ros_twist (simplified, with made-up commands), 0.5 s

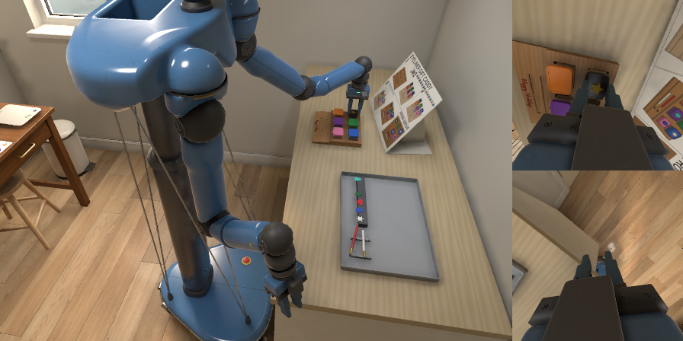R 332 -427 960, 22 -18 -96, -64 -77 0, 28. L 520 607 901, 0 0 -100, 100 2 0, 33. Base. Camera 335 -897 1840, -14 73 -67, 99 17 -1

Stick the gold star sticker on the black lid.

right_twist: {linear: {x: 0.000, y: 0.000, z: 0.000}, angular: {x: 0.00, y: 0.00, z: 0.00}}
right_gripper: {position: 0.028}
left_twist: {linear: {x: 0.001, y: 0.000, z: 0.011}, angular: {x: 0.00, y: 0.00, z: 0.00}}
left_gripper: {position: 0.000}
cmd_vel: {linear: {x: 0.000, y: 0.000}, angular: {z: 0.000}}
